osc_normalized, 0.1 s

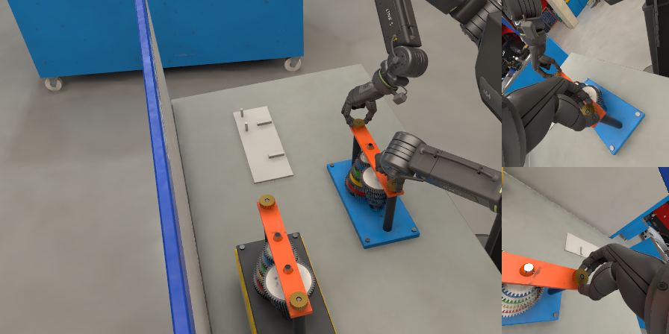R 429 -113 173, 0 0 -100, 90 -44 0, 19, tips 6 24 103, 20 57 105, 5 55 104, -8 34 48, -18 34 44. L 429 111 174, 0 0 -100, 28 96 0, 19, tips 19 -22 104, 21 -53 105, 4 -55 105, -8 -35 48, -18 -34 44. Base. Camera 847 862 1047, -10 -71 -70, -97 21 -8

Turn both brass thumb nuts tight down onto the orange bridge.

[-0.001, -0.001, -0.003, 0.003, 0.001, -0.004, 0.92, 0.007, 0.000, -0.001, 0.000, 0.000, 0.000, 0.000, 0.000, 0.000, 0.000, 0.000, 0.000, 0.000, 0.000, 0.000, 0.000, 0.000, 0.000, 0.000, 0.000, 0.000, 0.90, 0.000, 0.000, 0.000, 0.000, 0.000, 0.000, 0.003, 0.008, -0.004, 0.000, 0.000, 0.000, -0.001, -0.005, -0.007, 0.000, 0.000, 0.000]
